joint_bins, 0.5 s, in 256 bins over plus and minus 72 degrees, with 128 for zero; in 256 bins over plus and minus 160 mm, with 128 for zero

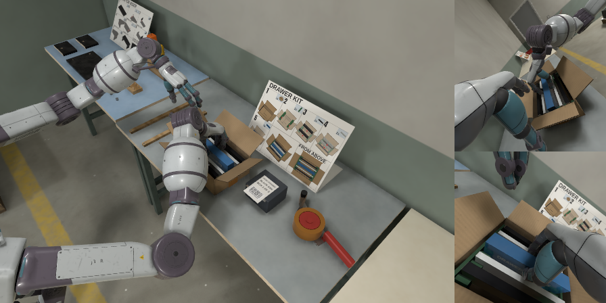R joints 95 26 -57 90 37 -85 48, 887 -57 104, 0 0 -100, 100 2 0, 28, tips 21 33 153, 30 81 155, 6 82 154. L joints 96 30 -36 73 90 -81 -51, 893 136 224, 16 -23 -96, -18 95 -25, 119, tips 21 14 152, 30 -130 153, 6 -130 154. Torso joints 389. Base. Camera 361 -809 1009, 44 55 -71, 78 -63 0

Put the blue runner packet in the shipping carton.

128 128 128 128 128 128 128 65 127 112 132 128 140 131 128 135 130 128 128 128 128 128 128 128 255 128 128 128 128 128 128 128 128 128 128 128 128 128
